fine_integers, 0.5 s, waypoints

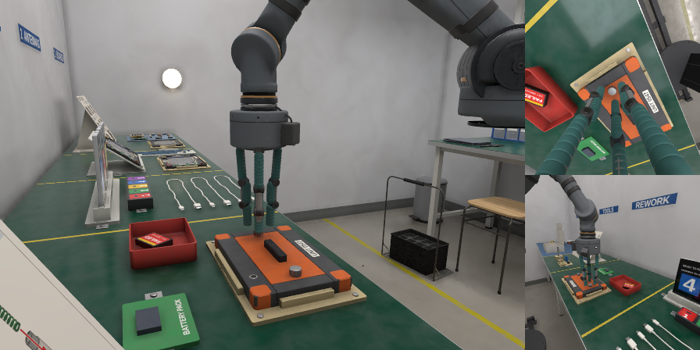R 576 -30 58, 0 0 -100, -69 -72 0, 32. Base. Camera 398 581 286, 26 -94 -22, -96 -27 0
57585,-2958,5778,-29160,11663,-33,3224,0,0,0

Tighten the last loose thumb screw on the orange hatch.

57583,-2955,4304,-29151,11680,-48,628,4,-5,0
